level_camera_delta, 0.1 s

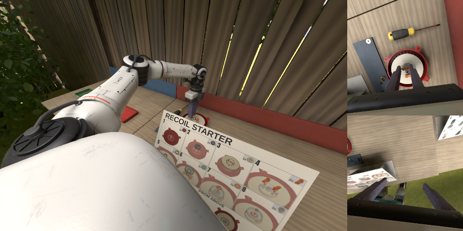R 363 156 7, 0 100 0, 59 0 -81, 128. L 114 448 560, -2 100 -1, 67 3 74, 29. Base. Head 54 39. Camera 519, 0 63 77, 100 0 0

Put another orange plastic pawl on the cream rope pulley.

R500500500 L500503501501500500496 B500500500
